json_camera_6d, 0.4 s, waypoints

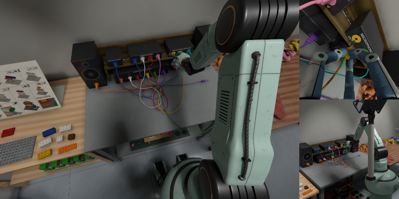R 180 -269 817, -14 -43 89, 82 -56 -15, 9, tips 0 -15 146, 7 3 146, -13 8 147. Base. Head -15 58. Camera 714, 0 -53 -85
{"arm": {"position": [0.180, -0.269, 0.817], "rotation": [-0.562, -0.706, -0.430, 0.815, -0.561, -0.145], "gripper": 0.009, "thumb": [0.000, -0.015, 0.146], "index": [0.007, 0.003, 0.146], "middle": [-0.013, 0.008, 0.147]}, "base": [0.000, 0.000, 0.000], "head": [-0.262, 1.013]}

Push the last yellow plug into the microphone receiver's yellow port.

{"arm": {"position": [0.181, -0.276, 0.822], "rotation": [-0.551, -0.734, -0.396, 0.828, -0.541, -0.148], "gripper": 0.000, "thumb": [0.000, -0.008, 0.143], "index": [0.006, 0.002, 0.145], "middle": [-0.008, 0.002, 0.143]}, "base": [0.000, 0.000, 0.000], "head": [-0.260, 1.011]}
